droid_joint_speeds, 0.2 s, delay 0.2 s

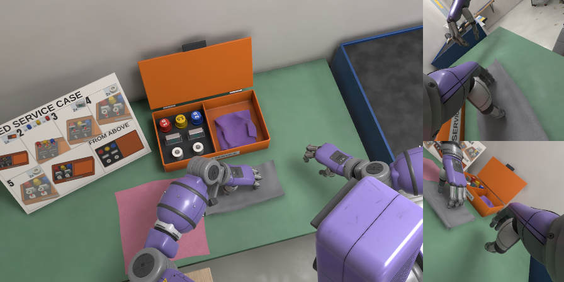R joints 108 73 -124 140 6 -47 84, 398 -176 91, 24 8 -97, 91 34 26, 40, tips 15 19 124, 24 74 125, 6 75 125, -10 40 66. L joints 72 36 -70 91 91 -64 -55, 436 43 18, 0 -1 -100, 14 99 -1, 72, tips 15 -3 125, 21 -90 125, 4 -90 125, -13 -91 122. Torso joints 493. Base. Camera 69 255 1300, 39 -13 -91, -38 -93 -3

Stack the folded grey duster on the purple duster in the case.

[0.00, 0.00, 0.00, 0.00, 0.00, 0.00, 0.00, 0.58, 0.000, 0.000, 0.000, 0.000, 0.000, 0.000, 0.000, 0.000, 0.000, 0.000, 0.000, 0.000, 0.00, 0.01, 0.00, 0.00, 0.01, 0.00, -0.01, 0.31, 0.000, -0.022, 0.000, 0.000, 0.031, 0.000, 0.000, 0.032, -0.001, 0.000, 0.023, 0.000, 0.000, 0.000, 0.000, 0.00]
